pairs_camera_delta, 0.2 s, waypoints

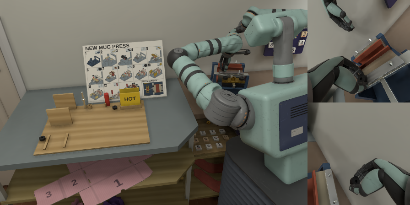R 442 -320 1347, 3 84 55, -38 -49 78, 17, tips 13 23 104, 18 54 105, 4 53 105. L 371 -178 1270, 3 84 55, 7 55 -84, 18, tips 13 -23 105, 18 -54 105, 4 -53 105. Base. Camera 688, -3 -84 -54

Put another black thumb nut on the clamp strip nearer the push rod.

R: position x=+0 y=+0 z=+0 grip=-15 thumb thumb_x=+1 thumb_y=+12 thumb_z=-3 index index_x=-1 index_y=-8 index_z=-3 middle middle_x=+0 middle_y=-3 middle_z=-1 | L: position x=+0 y=+2 z=+1 rotation rx=+0.0 ry=+0.6 rz=+0.4 grip=-15 thumb thumb_x=+1 thumb_y=-12 thumb_z=-3 index index_x=-1 index_y=+9 index_z=-3 middle middle_x=+0 middle_y=+4 middle_z=-2 | base forward=+0 left=+0 turn_left=+0.0
